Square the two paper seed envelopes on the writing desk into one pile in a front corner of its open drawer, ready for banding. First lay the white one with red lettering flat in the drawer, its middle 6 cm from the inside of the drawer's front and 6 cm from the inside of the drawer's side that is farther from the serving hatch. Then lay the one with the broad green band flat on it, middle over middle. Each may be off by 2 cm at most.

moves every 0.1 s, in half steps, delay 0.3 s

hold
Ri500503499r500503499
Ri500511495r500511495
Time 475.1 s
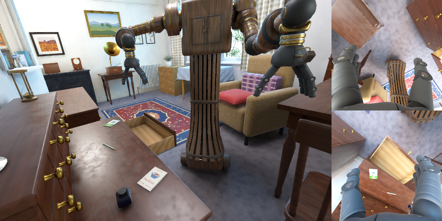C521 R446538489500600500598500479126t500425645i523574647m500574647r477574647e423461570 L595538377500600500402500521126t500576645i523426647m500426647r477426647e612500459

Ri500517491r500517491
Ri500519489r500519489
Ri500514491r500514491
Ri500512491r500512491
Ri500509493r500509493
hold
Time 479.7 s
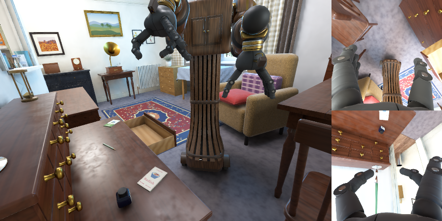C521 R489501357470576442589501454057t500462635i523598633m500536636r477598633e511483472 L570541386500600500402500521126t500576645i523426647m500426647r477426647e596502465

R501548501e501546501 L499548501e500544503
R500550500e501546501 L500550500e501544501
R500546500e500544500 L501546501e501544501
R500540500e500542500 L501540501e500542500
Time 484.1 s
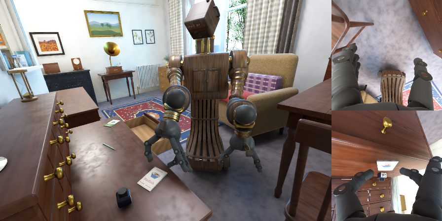C521 R487585352469575442588500453057t500462635i523598633m500536636r477598633e510559470 L570619386500600500402500521126t500576645i523426647m500426647r477426647e596582465

R496508498
R499506499
R502504496
hold
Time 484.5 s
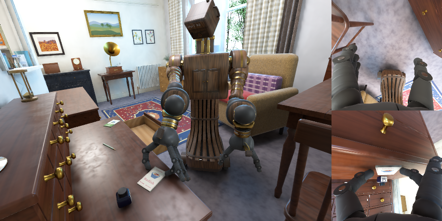C521 R485589350468575442588500453056t500462635i523598633m500536636r477598633e508552469 L569619386500600500402500521126t500576645i523426647m500426647r477426647e596582465

hold
R500504497t500502498m500496495
R499504496t500505494m500495494
R497506497m500495495
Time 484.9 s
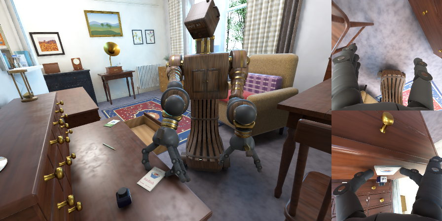C521 R485589349468575442588501453057t500462635i523598633m500536636r477598633e508551468 L570619385500600500402500521126t500576645i523426647m500426647r477426647e596582464

R497506500t500504496m500496498 L499500501
R499502499m500501500
R499502499m500501500
Rt500499504m500497499
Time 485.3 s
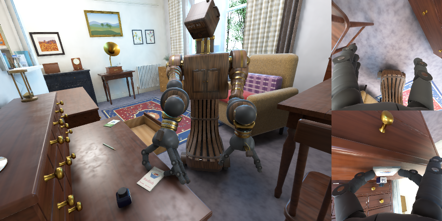C521 R485590348468575442588501453048t500466630i523598633m500531631r477598633e508549468 L570619385500600500402500521126t500576645i523426647m500426647r477426647e596582464

Rt500501504i500502498m500493498r500502498
Ri500499500r500499500
Rt500503500i500498501m500493499r500498501
Rt500504498i500498502m500493498r500498502
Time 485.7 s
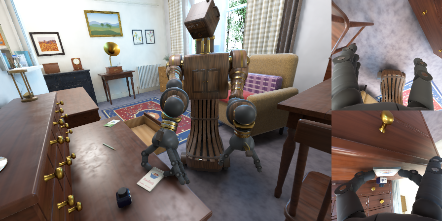C521 R484590348469575442588500453048t500466630i523598633m500532630r477598633e507548467 L570619386500600500402500521126t500576645i523426647m500426647r477426647e596582464

Rt500506497i500498501m500492498r500498501
Ri500498501m500493498r500498501
R497500505t500505498m500494499
R492498512i500495503r500495503
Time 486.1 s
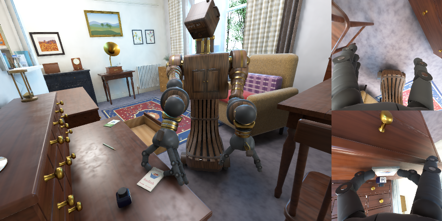C521 R485590348468575442588501453047t500465631i523592638m500530630r477592638e508547467 L570619386500600500402500520126t500576645i523426647m500426647r477426647e596582465

R488498519503500497500t500504499i500494503m500494499r500494503
R486498523507500496500i500495503r500495503
R481498530513500494500i500496502m500495499r500496502
R477498537516500491500i500496502
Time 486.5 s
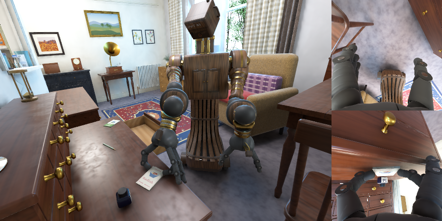C521 R484590349469575442588500453047t500465631i523589639m500530631r477589640e507552468 L569619386500600500402500521126t500576645i523426647m500426647r477426647e596582464

R475498541520500490500i500498501r500499500
R473498545522500488500r500501500
R470498548523502487500
R470500551526500487500i500501500r500501499
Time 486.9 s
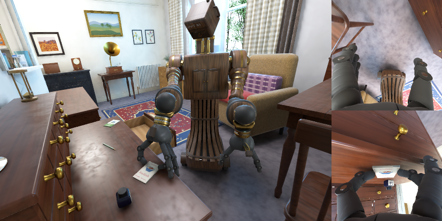C521 R479590357473582450588500453047t500466631i523585641m500530631r477584642e505557470 L570619386500600500402500521126t500576645i523426647m500426647r477426647e596582464

R467498556528500486500r500501499 L500498503
R469500555526500484500 L500498500
R469500549525500486500 L501500499
R472500544525500489500t500503499i500501499 L503500497
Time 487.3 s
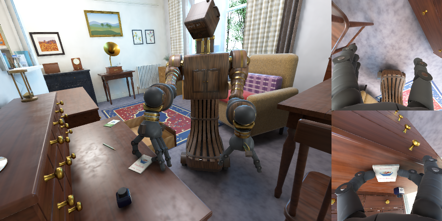C521 R473590368482592467588501453047t500466631i523585642m500530631r477585642e498555470 L569619386500600500402500521126t500576645i523426647m500426647r477426647e596582465

R475500544522500488500
R475500541522500488500
R477502537519500491500
R480502534516500494500
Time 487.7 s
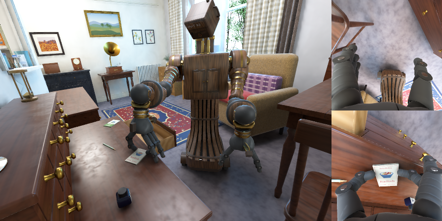C521 R467590379491598484588500453046t500466631i523586641m500530631r477587641e492550470 L570619385500600500402500521126t500576645i523426647m500426647r477426647e596582464

R486502526513500494500
R488502519510502496500
R492502512
R497502505503500500500
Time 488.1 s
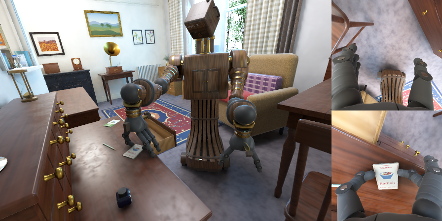C521 R462590387498600497588500453046t500466631i523587641m500530631r477590638e487545470 L570619386500600500402500521126t500576645i523426647m500426647r477426647e596582464

hold
R501502501
L500498500
R500498500 L499494499
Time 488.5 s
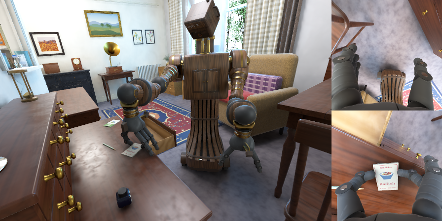C521 R461590389500600500588500453046t500466631i523587641m500530631r477591638e485543470 L570619386500600500402500520126t500576645i523426647m500426647r477426647e596582465

R500490500e501490499 L499486499e500486500
R500478500e501476499 L499476501e500476500
R500466500e501466499 L499468501e500468500
R503458500e501462499 L501460501e500464500
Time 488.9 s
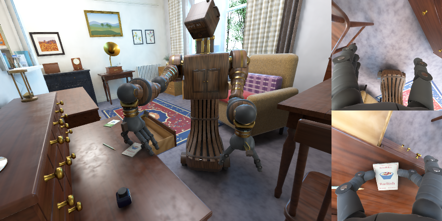C521 R461590389500600500588500453046t500466631i523587641m500530631r477590638e485543470 L570619386500600500402500521126t500576645i523426647m500426647r477426647e596581464

R503452500e501458499 L501452501e500460500
R500450500e500456500 L501452501e500458500
R501452499e500454500 L503454500e501458499
R501458499e501458499 L503458500e501460499
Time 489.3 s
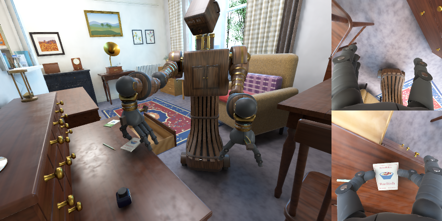C521 R461582389500600500588500453046t500466631i523587641m500530631r477587641e485536470 L569611386500600500402500521126t500576645i523426647m500426647r477426647e596575464

R500464503e500468500 L500462500e500462500
R500460506e499468501 L500460503e499462501
R500458500e500456500 L500458500e500460500
R504460496e501450499 L501462499e501460499
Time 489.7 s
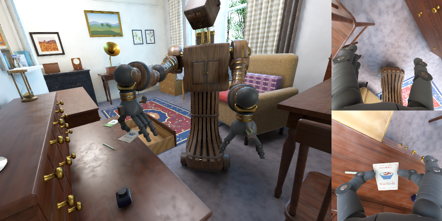C521 R461573389500600500588501453046t500466631i523587641m500530631r477587641e485526470 L570601385500600500402500521126t500576645i523426647m500426647r477426647e596566464

R504462496e501454499 L503464500e503462500
R501462499e500458500 L503462500e501462501
R499458501e500462500 L500458500e500460500
R499458501e499464501 L499458501e500460500
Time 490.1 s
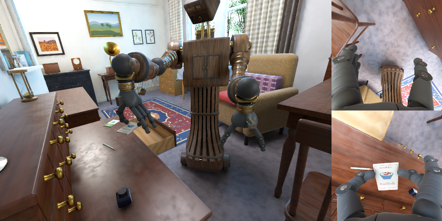C521 R461564389500600500588500453046t500466631i523587641m500530631r477587641e485517470 L570592386500600500402500521126t500576645i523426647m500426647r477426647e596557464

R500462503e499466501 L499460501e499462501
R500464503e499466501 L499462501e499462501
R499460501e499464501 L499460501e499460501
R499458501e499460501 L499458501e500460500
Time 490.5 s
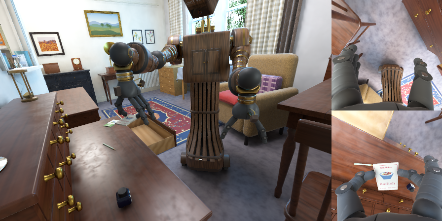C521 R461555388500600500588500453046t500466631i523587641m500530631r477587641e486508470 L570584385500600500402500521126t500576645i523426647m500426647r477426647e596549464

R500460503e500462500 L501460501e500460500
R501456501e500460500 L501458501e500460500
R500458500e500460500 L500460500e500460500
R497462500e499464501 L497462500e499460501
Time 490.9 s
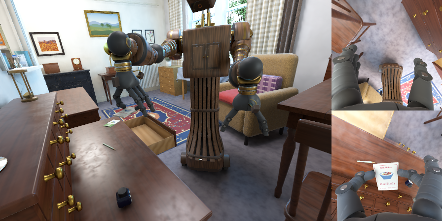C521 R461547388500600500588500453046t500466631i523587641m500530631r477587641e486500470 L570575386500600500402500520126t500576645i523426647m500426647r477426647e596540464

R497462503e499462501 L497460500e499458501
R499456501e499458501 L499456501e500456500
R501454501e500458500 L501456501e500458500
R501460501e500462500 L501462501e501460501
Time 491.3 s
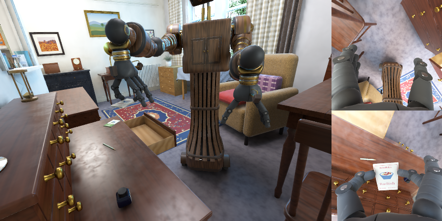C521 R461538389500600500588501453046t500466631i523587641m500530631r477587641e486492470 L570566386500600500402500521126t500576645i523426647m500426647r477426647e596531464

R503470500e500464500 L503470500e501462501
R503480497e501472499 L503480500e501474501
R501490499e500486500 L501490501e501488501
L500496500
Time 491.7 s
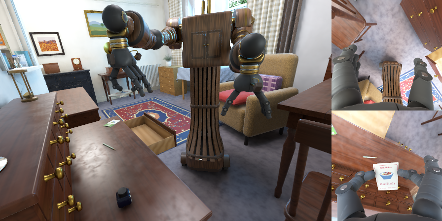C521 R461529389500600500588500453046t500466631i523587641m500530631r477587641e485483470 L569558386500600500402500521126t500576645i523426647m500426647r477426647e596522464

L500496500
R500494503
L500496503
L500498500
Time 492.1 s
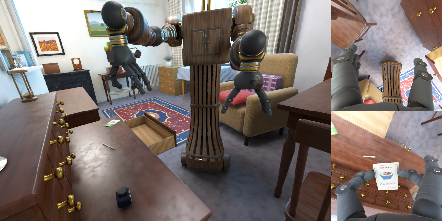C521 R461528389500600500588501453046t500466631i523587641m500530631r477587641e485479470 L569556385500600500402500521126t500576645i523426647m500426647r477426647e596518465

R501502501497500500500 L501500499
R499508511493504501500
R499512520491506502500
R499512525490508504500
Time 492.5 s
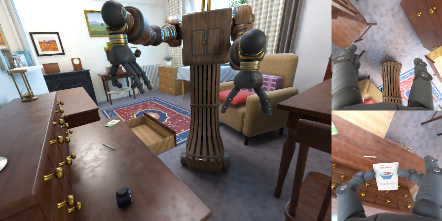C521 R461527389500600500588500453046t500466631i523587641m500530631r477587641e485478470 L570556386500600500402500521126t500576645i523426647m500426647r477426647e596518465

R498518534487522504500
R499526544487538501500 L501498501
R497530548485548498500 L499498501
R496530547480556496500 L499498501
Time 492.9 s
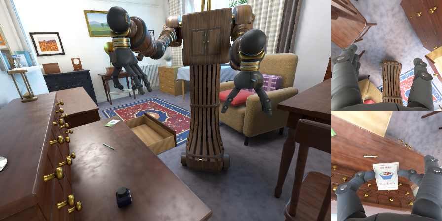C521 R461530393497600493585498448046t500466631i523587641m500530631r477587641e485495475 L570556385500600500402500521126t500576645i523426647m500426647r477426647e596518464

R500530548482562495500
R503530546485564492500 L501498501
R503534543489564488500 L500500500
R503536540494564487500
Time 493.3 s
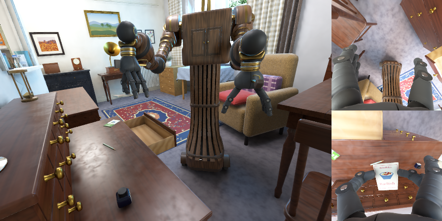C521 R460537402494598481559488420046t500466631i523587641m500530631r477587641e484516486 L570556386500600500402500520126t500576645i523426647m500426647r477426647e596518465

R509538537495562486500
R513538536495562486500
R516538534497562484500
R520540528501562483500
